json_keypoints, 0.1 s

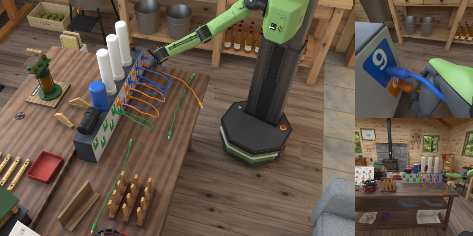R 462 -633 833, 41 -41 -81, -91 -30 -30, 0, tips 17 38 106, 19 54 109, 7 45 63, -10 43 56. Base. Camera 1757 456 2345, -54 -36 -76, -56 83 0
{"arm": {"points": [413.1, -583.8, 930.6, 471.1, -630.4, 835.9, 453.0, -636.4, 829.9], "thumb": [17.1, 37.9, 105.9], "index": [18.6, 54.3, 108.8], "middle": [6.6, 44.7, 63.0], "ring": [-10.0, 43.0, 55.9]}, "base": [0.0, 0.0, 0.000]}

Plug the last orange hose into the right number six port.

{"arm": {"points": [412.3, -584.7, 933.9, 469.7, -630.8, 838.6, 451.5, -636.8, 832.6], "thumb": [18.1, 42.9, 102.9], "index": [19.6, 49.3, 103.7], "middle": [6.6, 42.7, 66.1], "ring": [-10.0, 41.0, 59.9]}}
